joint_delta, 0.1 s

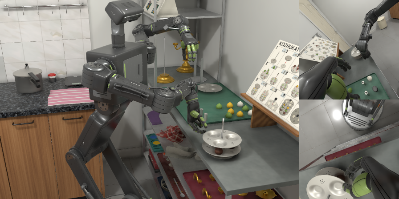R joints 75 -9 -96 88 51 -102 -67, 441 72 82, 86 -31 -41, -41 6 -91, 18, tips 15 31 124, 23 63 126, 6 63 125, -10 40 66, -21 39 60. L joints 79 131 -52 132 141 -67 -35, 223 357 329, 12 -11 -99, -75 64 -16, 72, tips 15 -3 124, 24 -88 126, 6 -91 125, -10 -40 66, -21 -39 60. Torso joints 458. Base. Camera 942 -1270 800, -47 80 -37, 86 51 -1

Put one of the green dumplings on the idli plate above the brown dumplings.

R503509519548513464541499t500501500i500500500m500500500r500500500l500500500 L499495413466454519445482t500492500i500505500m500508500r500500500l500500500 B500500500
